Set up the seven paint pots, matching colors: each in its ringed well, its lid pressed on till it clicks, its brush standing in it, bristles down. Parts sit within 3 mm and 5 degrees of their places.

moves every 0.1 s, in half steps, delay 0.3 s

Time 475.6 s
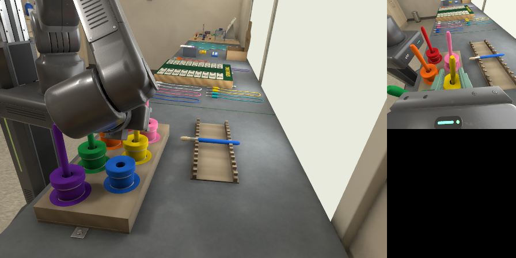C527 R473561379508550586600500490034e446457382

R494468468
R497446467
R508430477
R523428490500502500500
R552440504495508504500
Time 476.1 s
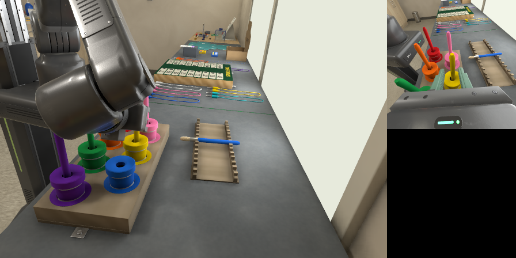C527 R472557373508550586600500490034e444456381

R580460515490516511500
R600482525478530520500
R607498529470542527500
R606502535466550532500
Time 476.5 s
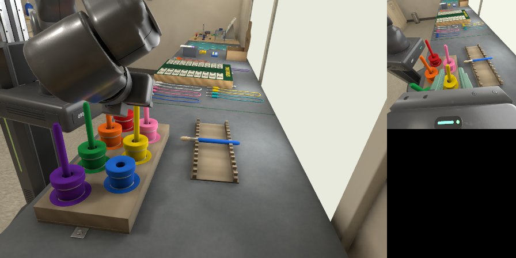C527 R480543371510553584599502486034e444450388

R603506540463552533500
R597506548463552533500
R590504556463552533500
R579504566463552533500
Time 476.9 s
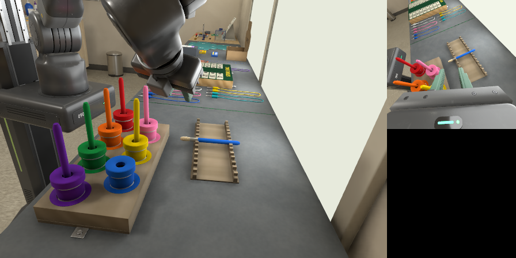C527 R503543378520573565588516455034e448442403

R564504576463550533500
R549504579464548531500
R536512577467546528500
R523538564470544527500
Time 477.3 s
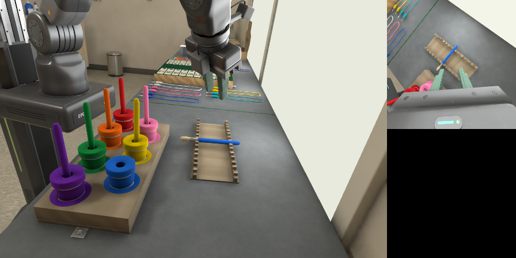C527 R522544391519592534559517421034e453436423

R514566548469546529500
R507588531466548530500
R499600520467546528500
R495600509476534521500
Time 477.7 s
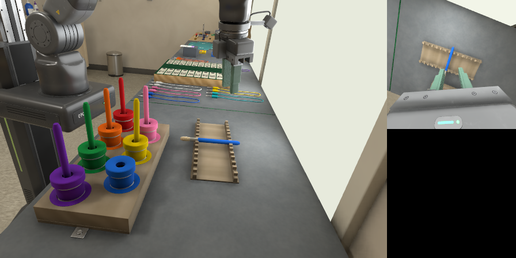C527 R529550406504600506527505404034e461439436

R495590504484522514500
R497566501
R497540501499504502500
R497516501
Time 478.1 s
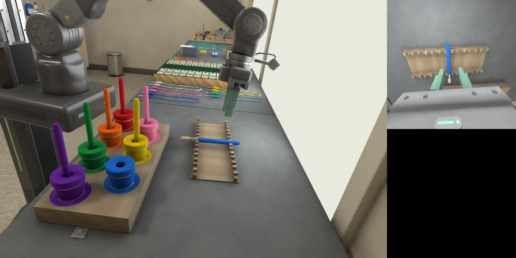C527 R530571409484598487499486401034e477452441

R497504501
hold
R498498499
hold
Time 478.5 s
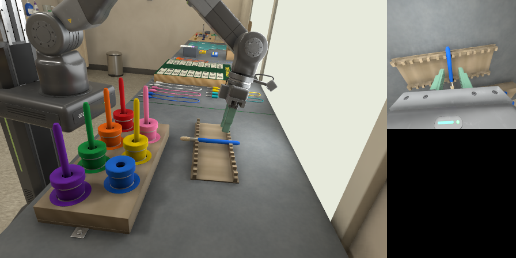C527 R530579410481597485496484401034e480456441

hold
R496498498
hold
hold
hold
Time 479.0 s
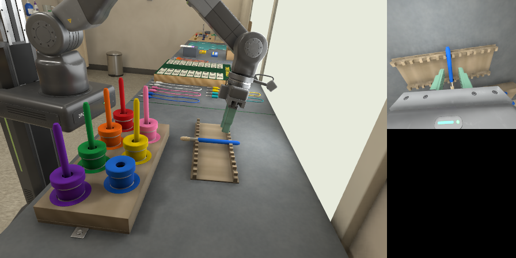C527 R530579409482597486496485401034e480456441

R498512499
R496528498
R496544498
R496550498
R498542499
